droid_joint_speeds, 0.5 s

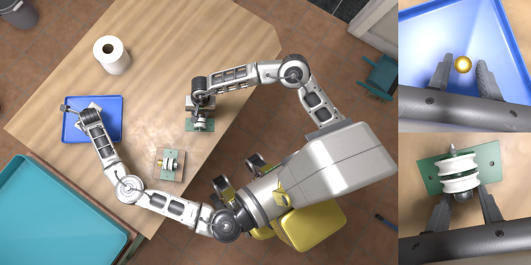R joints 113 -7 -125 73 -42 64 -89, 425 81 35, -15 9 -98, 53 85 0, 39. L joints 87 44 -96 44 77 -55 -146, 663 481 25, 47 24 -85, 45 -89 0, 36. Torso joints 415. Base. Camera 189 229 1026, 17 -10 -98, -51 -86 0

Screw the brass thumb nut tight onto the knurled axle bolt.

[0.01, 0.00, -0.01, 0.00, 0.01, -0.01, -0.01, 1.00, 0.00, -0.01, 0.00, -0.02, 0.01, 0.00, -0.02, 1.00, 0.000, 0.000, 0.000, 0.000]
